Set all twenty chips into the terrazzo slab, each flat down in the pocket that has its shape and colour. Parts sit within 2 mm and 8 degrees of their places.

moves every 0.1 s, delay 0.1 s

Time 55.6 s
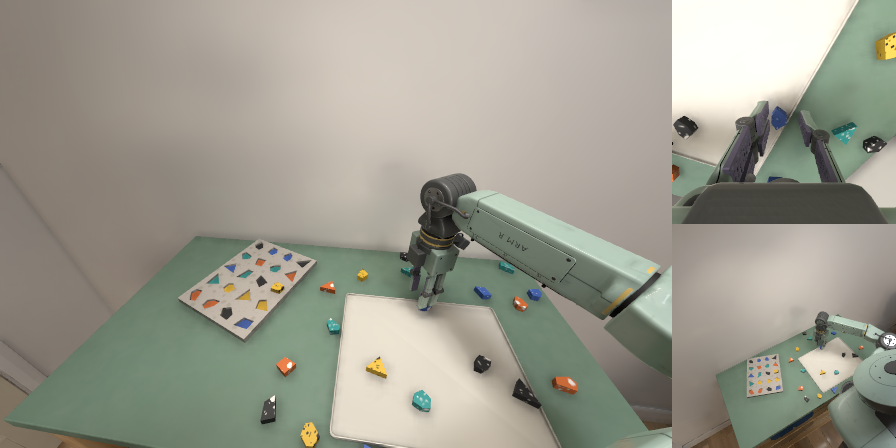C533 R554607343499600500469500595038e589553261

R505504500
R501502500
R500501500
hold
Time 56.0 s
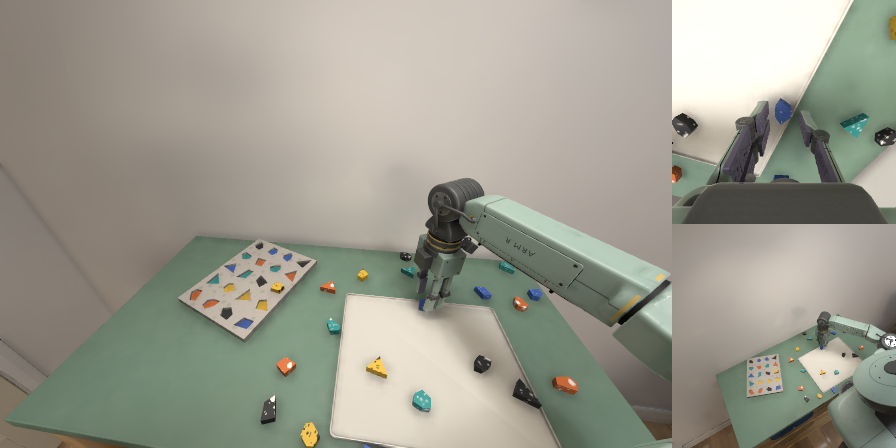C533 R557609343500600500472500596038e590554259

hold
R500505499
R500509499
R500510500
R500508500500501500478
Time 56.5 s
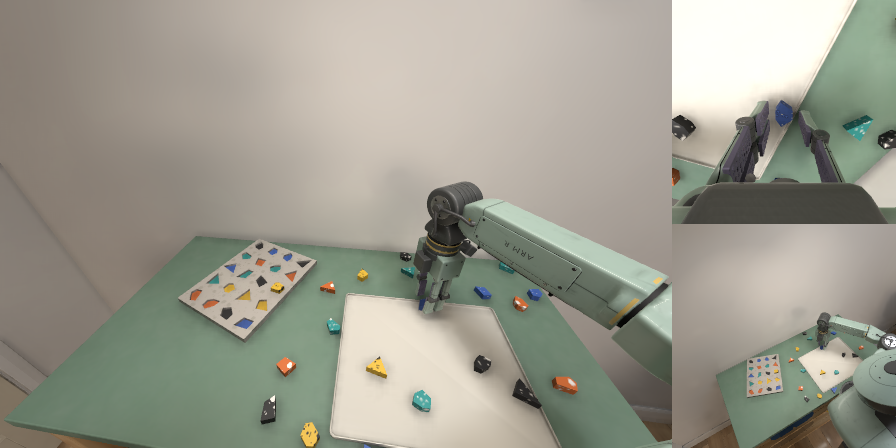C533 R557611343500600500472500596038e590555259

R500506500
R500503500500500500500
hold
hold
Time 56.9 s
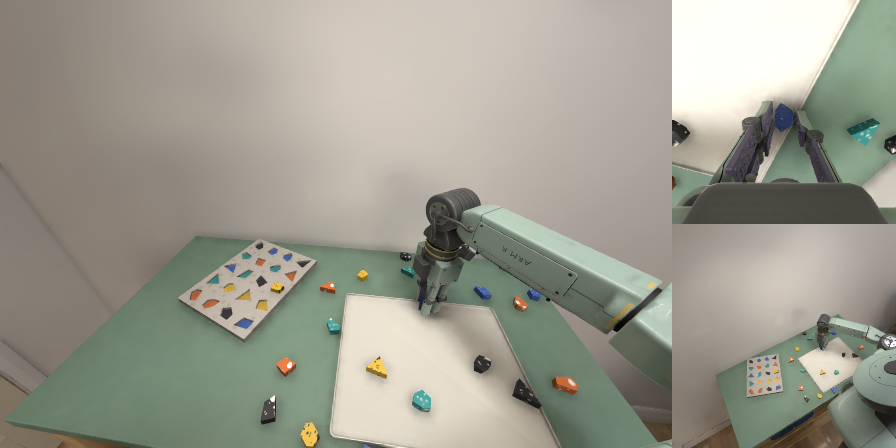C533 R557614343500600500473500596024e591556259

R500491500
R499482500500500500493
R497479502500498500504
R491481504500496500500
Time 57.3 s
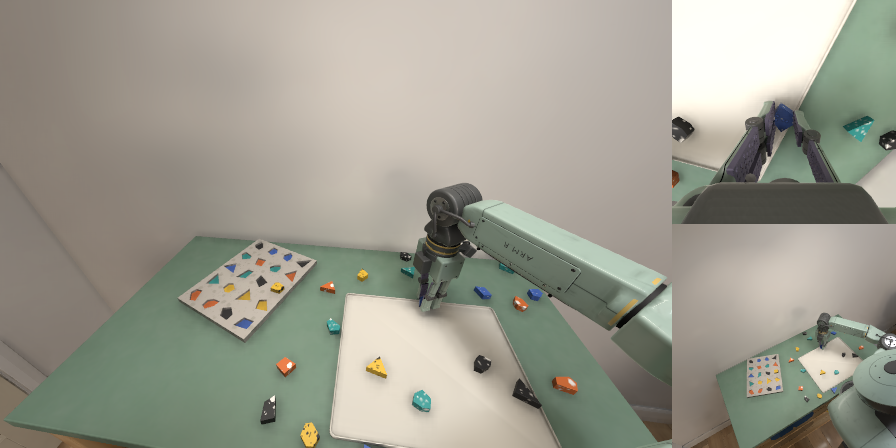C533 R556610343500600500472500596023e590554259

R480486510500492500500
R468491515500487500500
R459496520499484500500
R455499522500483500500e486502539
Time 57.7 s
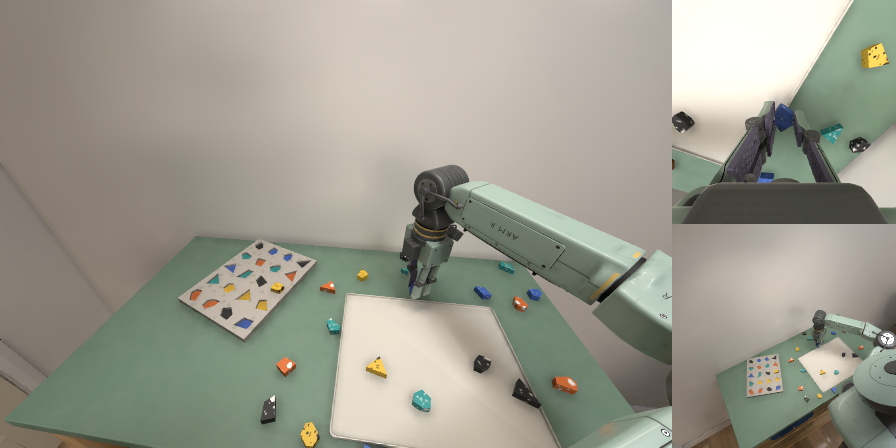C533 R548603347500600500460500592023e587551266

R452500523501483500500e483504541
R451500524501482500500
R451500524500482500500
R451500523500483501500
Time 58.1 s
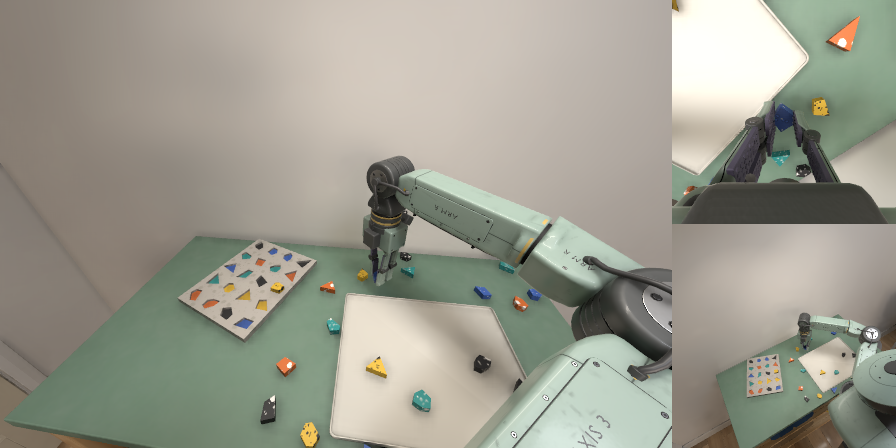C533 R527603357501600500438501578023e579552284

R451500523501483501500
R452501523501482500500
R452500523501482500500
R451500523501483500500
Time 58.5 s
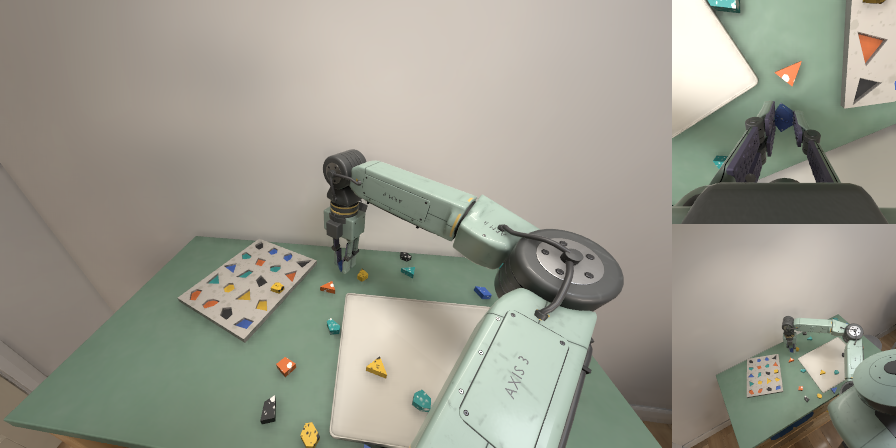C533 R506603367500600499419501559023e566552301

R452500523501483501500
R452501524500482501500
R453503524501482500500
R456506521501484500500
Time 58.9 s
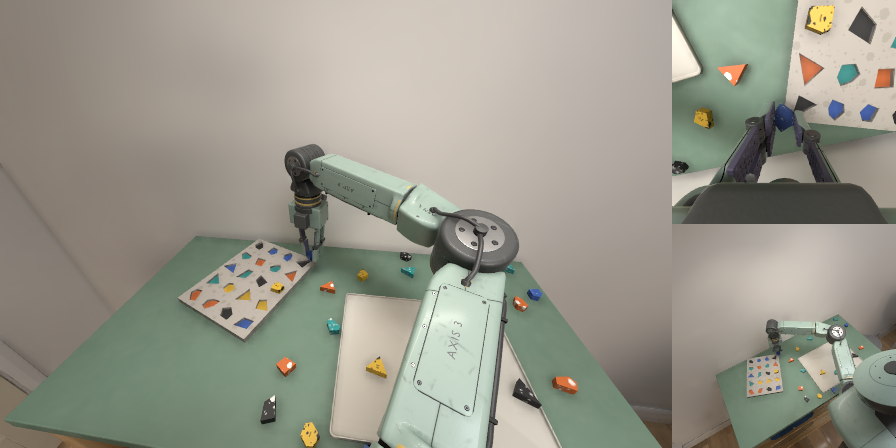C533 R484603378500600499406500535023e548554316

R464510517501486500500
R476513512501490500500
R488511507501494501500
R496507503
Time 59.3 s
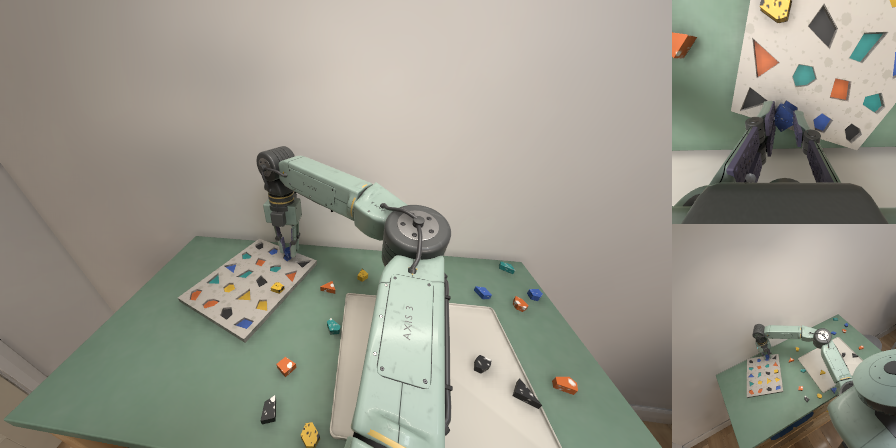C533 R469607385501600499401501515023e533557323

hold
hold
hold
R500500500
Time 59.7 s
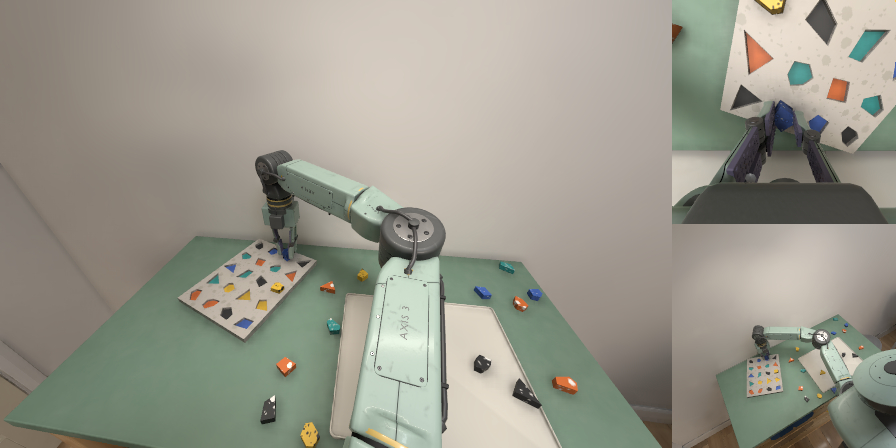C533 R468609386500600500401500513023e533558324

hold
R500501500
R501503500
R501504500
R500504501
R500504500
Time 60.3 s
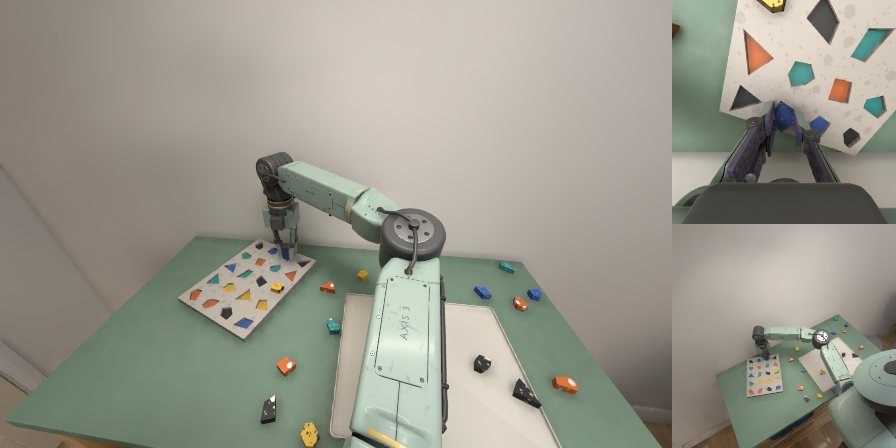C533 R468610386500600500401500513023e533559324

R500504500
R500503500
hold
hold
